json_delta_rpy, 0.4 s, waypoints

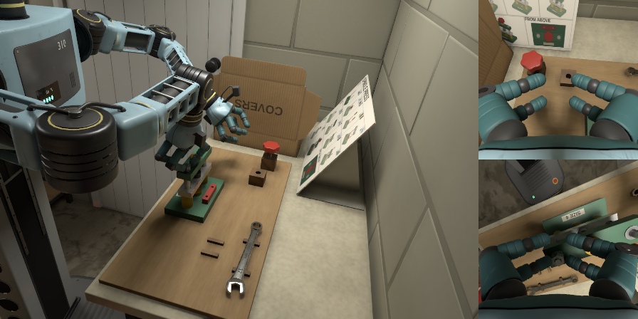R 391 3 991, -15 9 -98, 51 86 0, 18, tips 19 -17 109, 19 17 109, -19 18 109, -19 -17 109. L 533 193 992, 76 -7 -64, -9 -100 0, 30, tips 19 23 109, 19 -23 109, -19 -24 109, -19 24 109. Base. Camera 563 -669 1443, -4 85 -52, 99 9 7

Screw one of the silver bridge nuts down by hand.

{"right": {"position": {"x": 7.0, "y": 6.4, "z": -0.3}, "rotation": {"roll": -0.1, "pitch": 0.1, "yaw": -25.9}, "grip": 0.09, "thumb": {"thumb_x": 0.0, "thumb_y": 2.5, "thumb_z": -1.0}, "index": {"index_x": 0.0, "index_y": -3.5, "index_z": -2.0}, "middle": {"middle_x": 0.0, "middle_y": -4.0, "middle_z": -1.8}, "ring": {"ring_x": 0.0, "ring_y": 4.2, "ring_z": -1.5}}, "left": {"position": {"x": 0.0, "y": 0.3, "z": -0.1}, "grip": 0.26, "thumb": {"thumb_x": 0.0, "thumb_y": -0.8, "thumb_z": -0.3}, "index": {"index_x": 0.0, "index_y": -0.1, "index_z": -0.1}, "middle": {"middle_x": 0.0, "middle_y": 0.2, "middle_z": -0.1}, "ring": {"ring_x": 0.0, "ring_y": -0.1, "ring_z": -0.1}}, "base": {"forward": -0.2, "left": 0.4, "turn_left": 0.0}}
